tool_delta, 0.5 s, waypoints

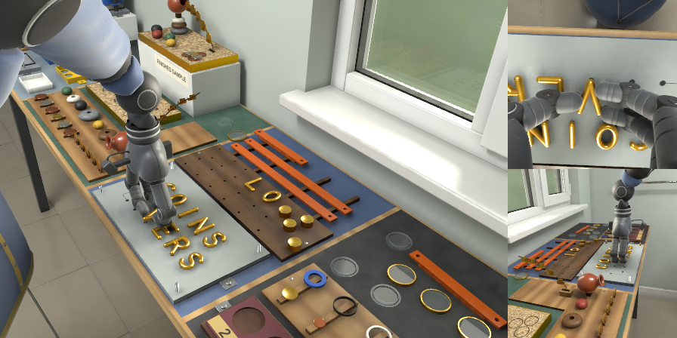R -185 614 763, 1 100 -1, -56 2 83, 17, tips 0 -23 159, 15 12 160, -15 21 160. Base. Camera 623, 1 55 84, 100 -2 0

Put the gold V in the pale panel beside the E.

R500500504500500500485t500503499i500498499m500497499 B500500500
